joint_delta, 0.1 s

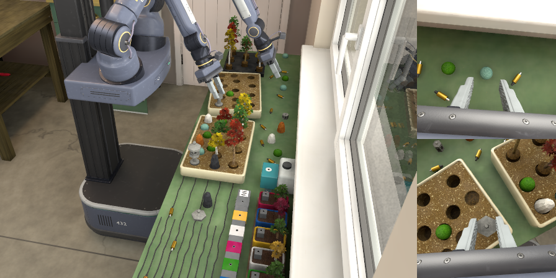R joints -75 77 -39 116 -25 4 103, 399 -10 94, 46 -19 -87, -40 -92 -1, 30. L joints -4 59 -20 91 -14 -1 7, 617 243 82, 50 0 -86, 0 -100 0, 43. Torso joints 494. Base. Camera 630 -1391 917, -15 79 -60, 98 20 1

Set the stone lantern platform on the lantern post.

R500507501498503496502494 B500500500
